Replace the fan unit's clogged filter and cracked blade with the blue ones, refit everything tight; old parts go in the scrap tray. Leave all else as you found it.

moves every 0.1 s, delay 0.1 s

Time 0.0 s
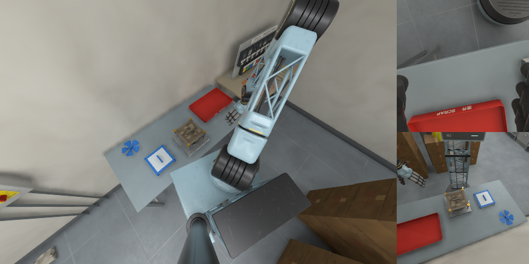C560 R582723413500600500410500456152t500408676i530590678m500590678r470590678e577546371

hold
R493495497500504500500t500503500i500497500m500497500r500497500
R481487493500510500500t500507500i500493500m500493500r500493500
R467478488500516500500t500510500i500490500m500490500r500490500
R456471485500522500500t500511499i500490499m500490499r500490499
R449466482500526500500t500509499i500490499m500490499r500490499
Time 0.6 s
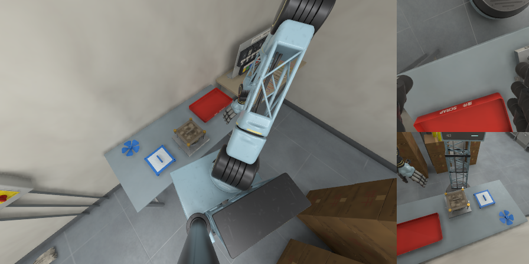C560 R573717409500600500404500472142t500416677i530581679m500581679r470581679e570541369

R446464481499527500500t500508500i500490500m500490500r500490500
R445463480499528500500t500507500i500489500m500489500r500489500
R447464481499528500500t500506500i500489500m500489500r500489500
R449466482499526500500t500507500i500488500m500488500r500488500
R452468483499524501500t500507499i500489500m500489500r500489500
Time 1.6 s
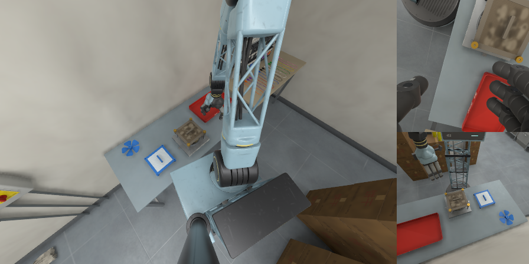C560 R523683392501600500418500558086t500439676i530548678m500548678r470548678e526512340

R458472485500522501500t500510500i500488500m500488500r500488500
R456471484499522500500t500510500i500495500m500495500r500495500
R455470484499523500500t500511500i500495500m500495500r500495500
R453469484500524500500t500512500i500497500m500497500r500497500
R452467483500525501500t500512500
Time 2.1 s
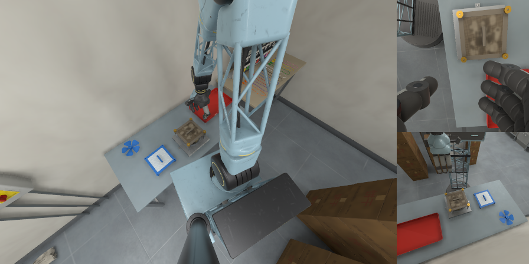C560 R501668384501600500447500585060t500453676i530536678m500536678r470536678e518505321

R451466482499526501500t500505499i500497499m500497499r500497499
R450466482499526500500t500501500i500499500m500499500r500499500
R450467483499526500500t500502500
R449467483500527501500t500504499i500499500m500499500r500499500
R450467483500527501500t500518496i500492498m500492498r500492498
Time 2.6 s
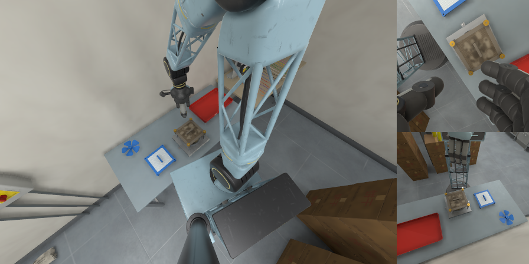C560 R476651375501600500490500599050t500461676i530534678m500534678r470533678e517501305

R455469484500524500500t500501500i500500501m500500501r500501500
R461474486499520500500t500501500i500500501m500500501r500500501
R469480489499516501500t500495502i500504501m500504501r500504501
R478486492499511501500
R489492496500506501500
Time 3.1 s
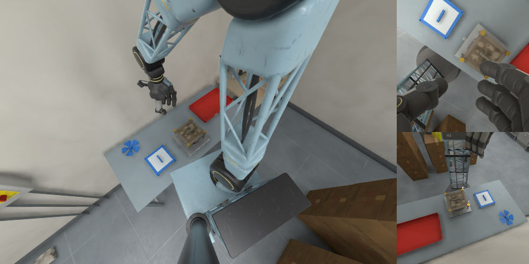C560 R455638367500600500526500596043t500466675i530532678m500532678r470532678e518500298

hold
hold
hold
hold
R500500500 B500500499
B500500493
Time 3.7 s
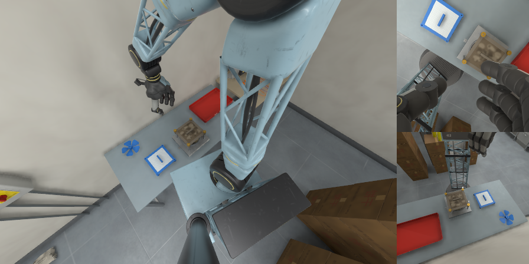C560 R454637367500600500529500596046t500464676i530533678m500533678r470533678e518500298

R500500500 B499500481
B499500467
R501500501 B498500453
R502500501 B498500443
B498500434
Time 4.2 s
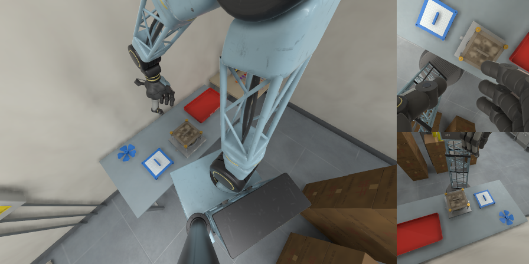C560 R453637367500600500529500596046t500464676i530533678m500533678r470533678e518500298

R501500500500501500500 B498500428
B498500425
R501500501 B497500425
B498500429
B498500434
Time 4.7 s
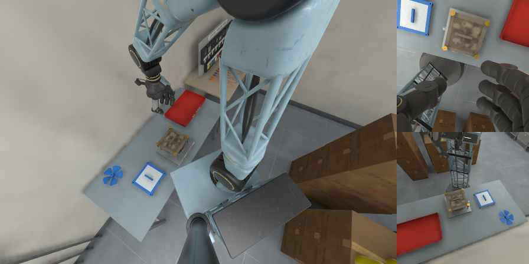C560 R454637367500600500530500595046t500464676i530533678m500533678r470533678e518500298

B498500443
R499500500 B498500453
B499500467
R499500499 B500500481
R499500499
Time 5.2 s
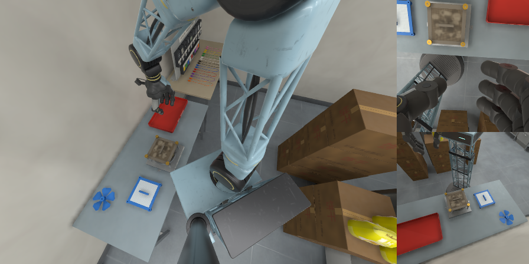C560 R454637367500600500530500595046t500464676i530533678m500533678r470533678e518500298

hold
R499499499500499500500
hold
R500500500
hold
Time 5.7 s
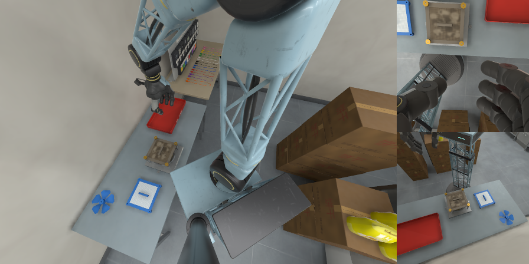C560 R453636367500600500529500596046t500464676i530533678m500533678r470533678e518500298

hold
hold
hold
R500501500
R500503500
R500506500e500507500
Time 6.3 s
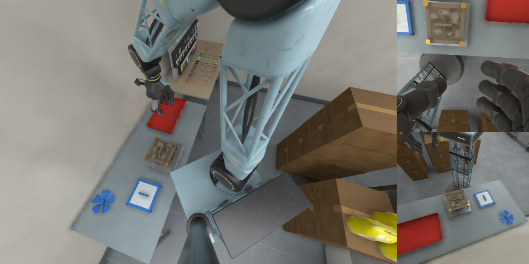C560 R453637367500600500529500596046t500464676i530533678m500533678r470533678e518500298

R500510500e501512499
R501514500e501516499
R500517500e501518500
R500521500e500521500
R500524500e499523501
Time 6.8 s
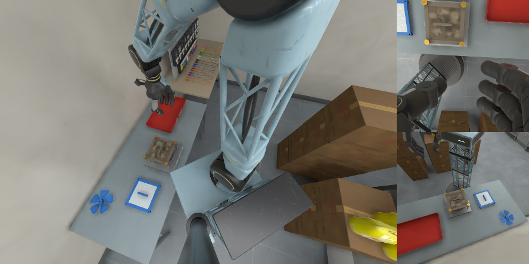C560 R453637367500600500529500596046t500464676i530533678m500533678r470533678e518500298

R500527500e498523502
R501527500e498523502
R500524500e499522500
R500521500e500522499
R500520500e501522499
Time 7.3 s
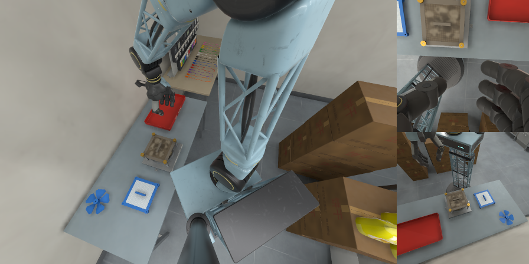C560 R454638367500600500529500596046t500464676i530533678m500533678r470533678e517500299

R501521500e501522500
R500522500e500522500
R500523500e499522501
R500522500e500522500
R500521500e501522499
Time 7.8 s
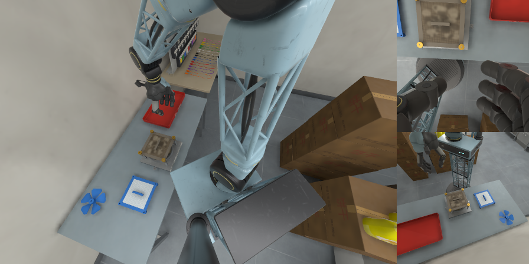C560 R453638367500600500529500596046t500464676i530533678m500533678r470533678e517500299

R500522500e500523499
R500522500e501523500
R500523500e500523500
R501522500e501522500
R501521500e500522500
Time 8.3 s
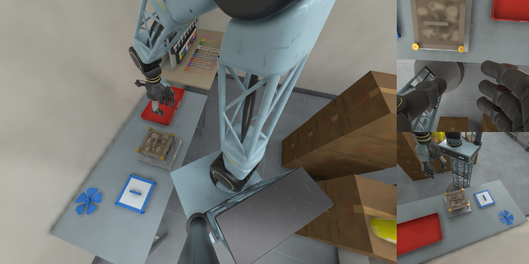C560 R454638367500600500529500596046t500464676i530533678m500533678r470533678e517500299

R500522500e500522500
R500522500e500522500
R500522500e500522500
R500522500e500522500
R500522500e500522500
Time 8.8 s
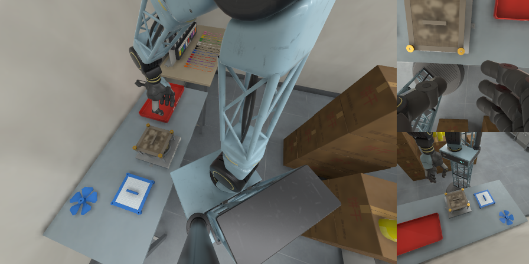C560 R454638367500600500529500596046t500464676i530533678m500533678r470533678e517500299

R500521500e500522499
R500521500e500522499
R500522500e500522500
R500523500e500522501
R501522500e500522500
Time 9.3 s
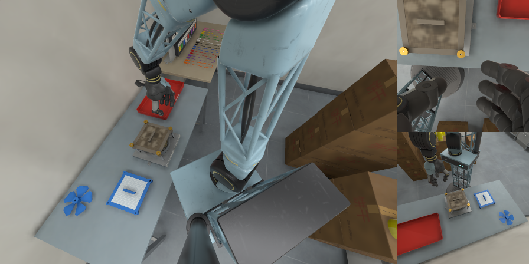C560 R453638367500600500529500596046t500464676i530533678m500533678r470533678e517500299

R501521500e501522499
R500521500e501522500
R500522500e500522500
R500522500e500522500
R500522500e500522500
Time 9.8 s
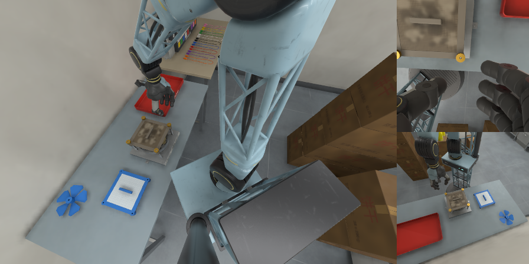C560 R454638367500600500529500596046t500464676i530533678m500533678r470533678e517500299

R500521500e500522500
R500522500e500522500
R500520500e501522499
R500517500e502522498
R500513500e503518497
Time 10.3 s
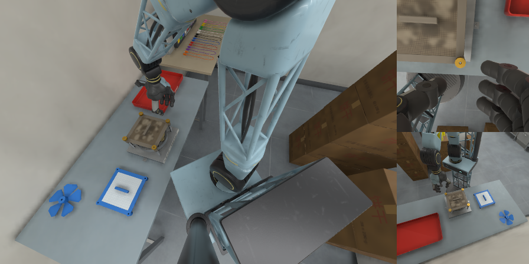C560 R453638367500600500529500596046t500464676i530533678m500533678r470533678e517500299

R500510500e502512499
R500506500e500506500
hold
hold
hold
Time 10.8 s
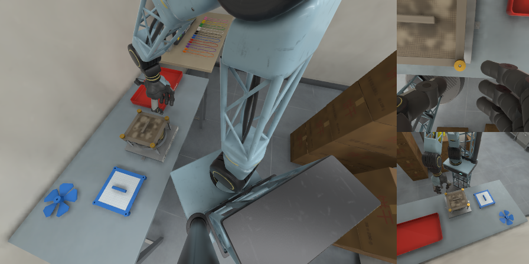C560 R453636367500600500529500596046t500464676i530533678m500533678r470533678e518500298

hold
R500515499
R500531497
R499542496
R499540497500501500500
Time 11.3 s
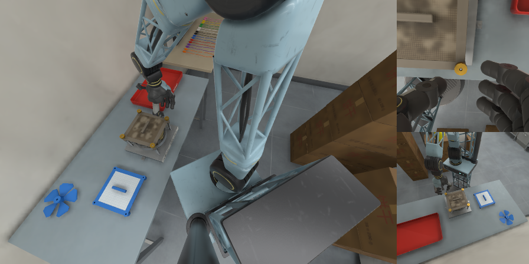C560 R453644366500600500529500596046t500464676i530533678m500533678r470533678e515501300

R500534497
R500525498
R500514498
hold
hold
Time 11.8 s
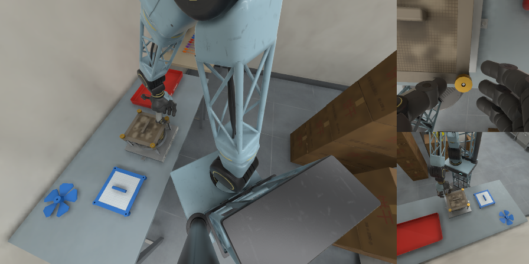C560 R453657365500600500530500595046t500464676i530533678m500533678r470533678e507503307

hold
R500501500
R500502500
R500503500
R500504500
R500504500
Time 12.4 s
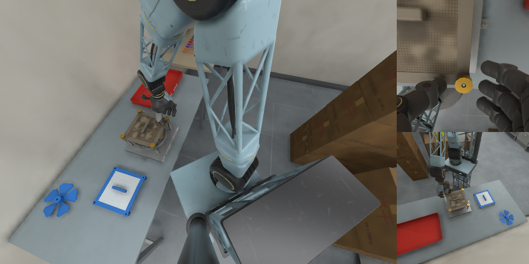C560 R453658365500600500530500595046t500464676i530533678m500533678r470533678e506504308

R500500500
hold
hold
hold
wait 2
R500497499503500499500t500501500i500499500m500499500r500499500
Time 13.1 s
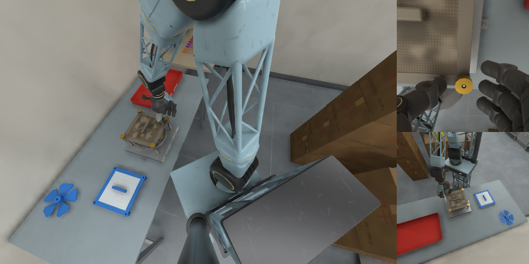C560 R453658365500600500530500595045t500465676i530533678m500533678r470533678e506504308

R502495498505500498500
R517495493t500507498i500496499m500496499r500497499
R533498488502500499500t500513497i500493499m500493499r500494499
R528499481t500500501i500499500m500499500r500500501
R507499476t500504500i500497500m500497500r500497500
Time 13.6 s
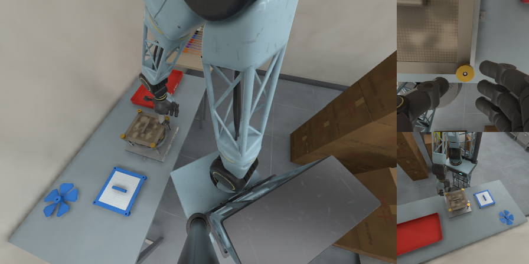C560 R459657362502600505530495595037t500470675i530530678m500530678r470531677e511502303

R477500488t500495502i500502501m500502501r500501501
R457501505
R444503516i500494499r500501500
R447504519i500494499
R479504527i500498500m500494500
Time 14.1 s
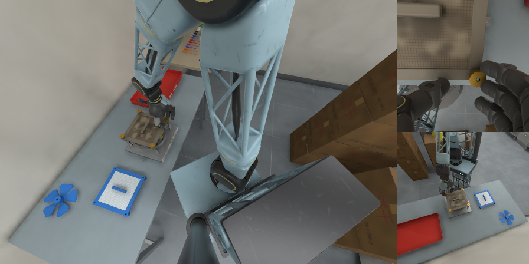C560 R449656360502600506531494595044t500469676i530532678m500536679r470530678e507503303

R515503534
R545502520i500501500m500499500r500497500
R552499495r500499500
R540499465
R520501456
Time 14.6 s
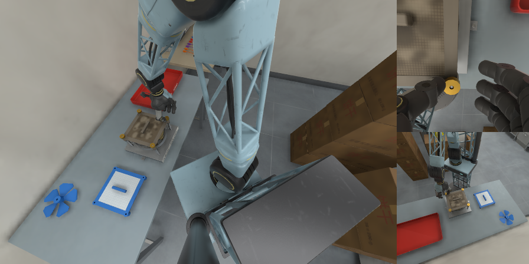C560 R456656368502600505531495595044t500463677i530530678m500530678r470530678e508503307

R486500471t500502499
R459500497
R445502515i500492499
R448503520i500493500
R479505526i500498500
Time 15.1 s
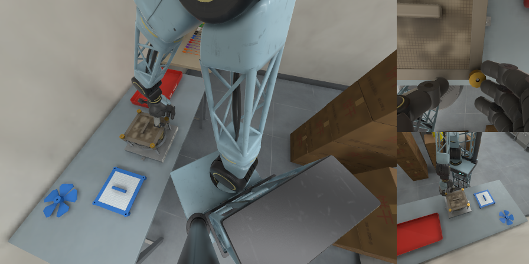C560 R449656360502600506531494595044t500468676i530532678m500535678r470530678e507503303

R514503533
R545502520
R552499496
R539499466
R519500456t500506499
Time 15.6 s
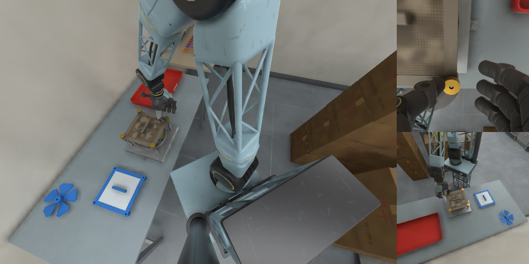C560 R456657368502600505531495595045t500462676i530530678m500530678r470530678e508503307

R485500471t500502500
R459500497
R445502514
R448503518i500491498
R478504526i500497500
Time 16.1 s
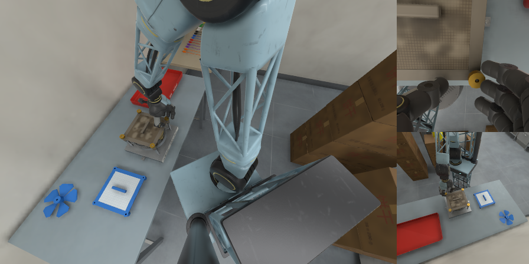C560 R449656360502600506531494595046t500467676i530532678m500536679r470530678e507503303

R513503533i500499500
R544502520i500501500r500497500
R552499495i500501500
R539499466
R519500456t500506499
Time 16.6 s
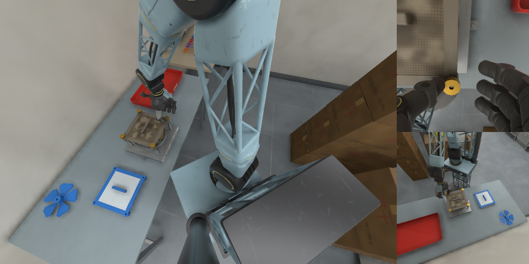C560 R456657368502600505530495595045t500462677i530530678m500530678r470530678e508503307

R485500471
R459500497t500501499r500501500
R445502514i500490499
R448502519i500489498
R478504526i500497499m500492499
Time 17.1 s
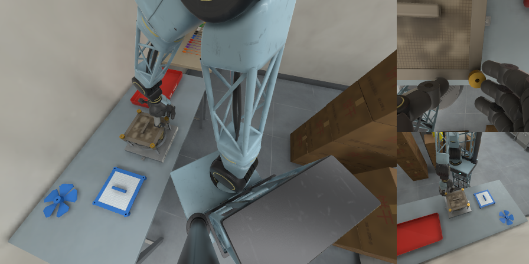C560 R449656360502600506531494595046t500468675i530533678m500537679r470530678e507503303

R513503533m500497499r500494500
R544502520t500500501i500501501r500496501
R552499495i500501501r500498500
R539499466t500502500m500501500r500499500
R519500456t500507499
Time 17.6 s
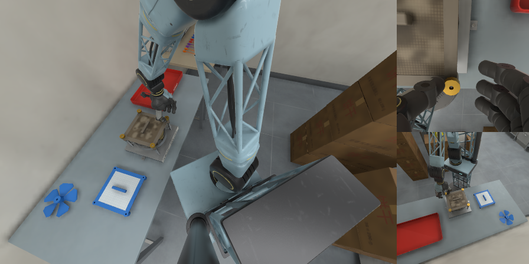C560 R456657368502600505530495595045t500462677i530530678m500530678r470530678e509503307

R485500471t500503499
R459500497t500501500
R444502514i500489498
R448502518i500488498
R478504526i500497499m500491500
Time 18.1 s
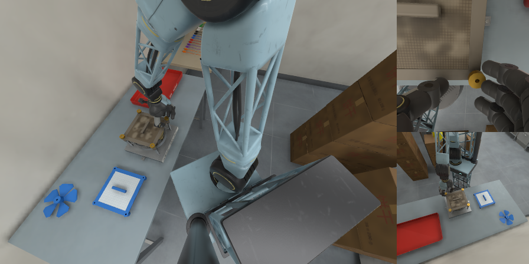C560 R449656360502600506531494595047t500467676i530533679m500538678r470530678e507503304

R513503533m500496500
R544502520i500502500m500499500r500496500
R552499495r500499500
R539499467
R519500457t500507498
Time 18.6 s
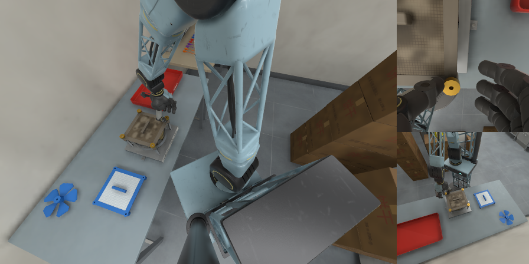C560 R456657368502600505530495595045t500462677i530530678m500530678r470530678e509503307

R486500472t500502499
R460500498
R445501515i500490499
R448501518i500490499
R478502524i500497500m500491499
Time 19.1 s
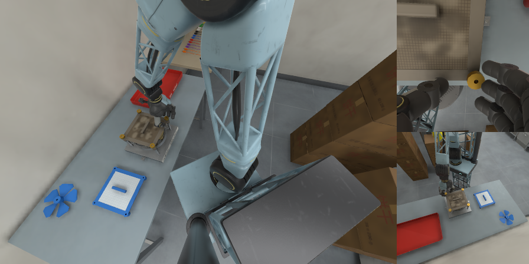C560 R449656360502600506531494595048t500467676i530533678m500539679r470530678e507503304

R514502530r500492499
R544501518m500499500r500495499
R549499497
R521499485r500499500
R491500488t500506500
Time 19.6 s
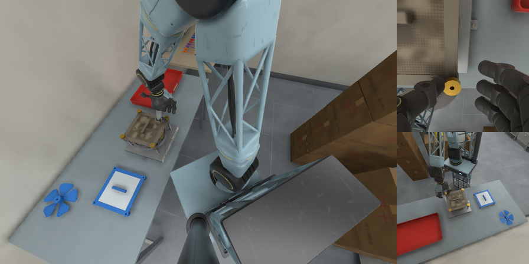C560 R456657368502600505530495595045t500462676i530530678m500530678r470530678e508503308

R479501493t500502500
R489500496
hold
hold
hold
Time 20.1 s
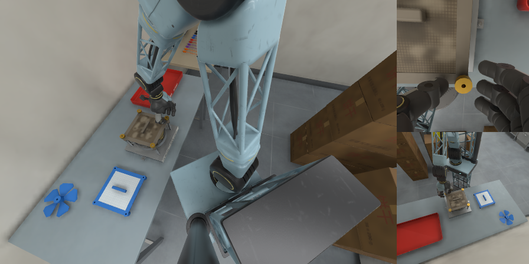C560 R453657365502600505530495595040t500467676i530530678m500530678r470530678e507503306

R499502499t500504500i500496500m500496500r500496500
R500503499t500507500i500493500m500493500r500493500
Rt500510500i500490500m500490500r500490500
R500501499t500511500i500490500m500489500r500489500
Rt500503499i500498499m500498499r500498499
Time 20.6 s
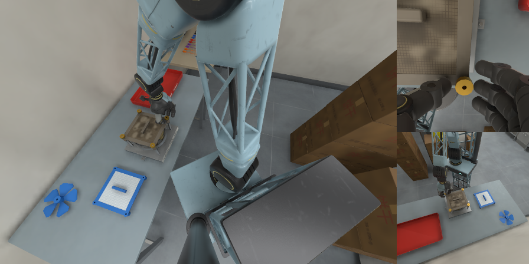C560 R453658365502600505530495595029t500473676i530524678m500525678r470524678e507503307

Rt500506497i500498498m500497498r500499498
Rt500510495i500497498m500493497r500498498
R500500500500497500500t500512495i500496498m500492497r500496498
R501500500500483500500t500509497i500495499m500490497r500495499
R501500500500468500500t500503500i500499501m500492498r500499501
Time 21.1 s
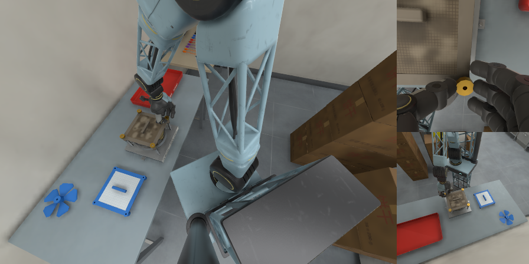C560 R452658364502600505529495596021t500480674i530518676m500524678r470518676e507503307

R501499500500460500500t500501500i500501501r500501501
R501499501500458500500t500503500i500501501m500491498r500501501
R501499501500458500500t500506498i500499500r500499500
R501500500499459500500t500508497i500498499m500491497r500498499
R501500500499459500500t500510496i500497499m500490497r500497499
